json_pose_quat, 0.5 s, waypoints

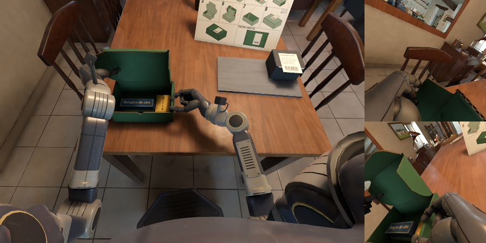R 462 -38 835, 15 94 -29, 99 -15 2, 17, tips 20 22 124, 19 65 124, 6 44 72, -10 41 64, -21 40 58. L 596 184 915, 83 -37 -42, -41 -91 0, 51, tips 15 -3 125, 15 -94 125, 7 -44 74, -10 -40 66, -21 -39 60. Base. Head -9 60. Camera 95 -10 1338, 49 -8 -87, -16 -99 0
{"right": {"position": [0.462, -0.038, 0.835], "rotation": [0.382, -0.607, -0.526, -0.456], "gripper": 0.017, "thumb": [0.020, 0.022, 0.124], "index": [0.019, 0.065, 0.124], "middle": [0.006, 0.044, 0.072], "ring": [-0.010, 0.041, 0.064], "little": [-0.021, 0.040, 0.058]}, "left": {"position": [0.596, 0.184, 0.915], "rotation": [0.113, 0.825, -0.177, 0.525], "gripper": 0.051, "thumb": [0.015, -0.003, 0.125], "index": [0.015, -0.094, 0.125], "middle": [0.007, -0.044, 0.074], "ring": [-0.010, -0.040, 0.066], "little": [-0.021, -0.039, 0.060]}, "base": [0.000, 0.000, 0.000], "head": [-0.160, 1.052]}

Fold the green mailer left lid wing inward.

{"right": {"position": [0.463, -0.040, 0.824], "rotation": [0.381, -0.616, -0.525, -0.447], "gripper": 0.027, "thumb": [0.015, 0.018, 0.124], "index": [0.016, 0.076, 0.126], "ring": [-0.010, 0.041, 0.063]}, "left": {"position": [0.549, 0.164, 0.911], "rotation": [0.172, 0.799, -0.269, 0.510], "gripper": 0.048, "thumb": [0.015, -0.002, 0.125], "index": [0.015, -0.086, 0.126], "ring": [-0.010, -0.040, 0.065], "little": [-0.021, -0.039, 0.059]}}
